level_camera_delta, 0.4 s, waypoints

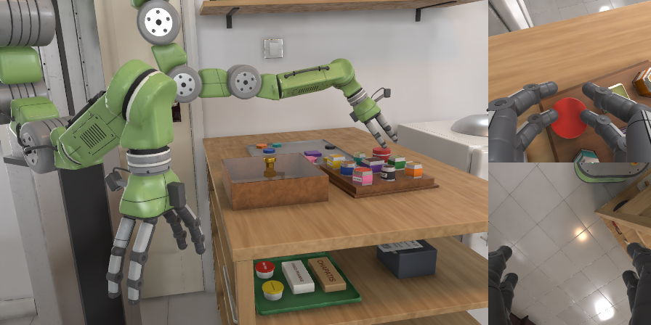R -137 299 520, 0 100 0, 49 0 87, 126, tips 18 -74 147, 18 74 147, -18 74 147, -18 -74 147. L 435 278 1194, 57 82 -8, -15 0 -99, 27, tips 18 21 146, 18 -21 146, -18 -21 146, -18 21 146. Base. Camera 1226, -1 27 96, 100 4 0

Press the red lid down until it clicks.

R500500500500500500500 L499504500500500500504t500502501i500499501m500498500r500503501 B500500500
